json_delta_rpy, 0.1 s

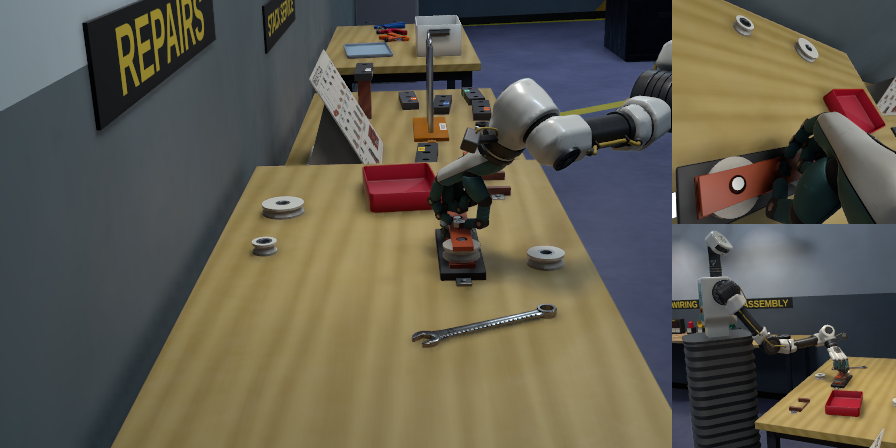R 524 -345 47, 1 1 -100, 6 -100 -1, 13, tips 17 27 106, 17 67 108, 7 44 74, -10 40 66, -21 39 59. Base. Camera 1541 541 534, -62 -71 -33, -75 66 -4

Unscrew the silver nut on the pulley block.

{"arm": {"position": {"x": 0.4, "y": 0.3, "z": -0.2}, "rotation": {"roll": -0.1, "pitch": -0.1, "yaw": -4.8}}}
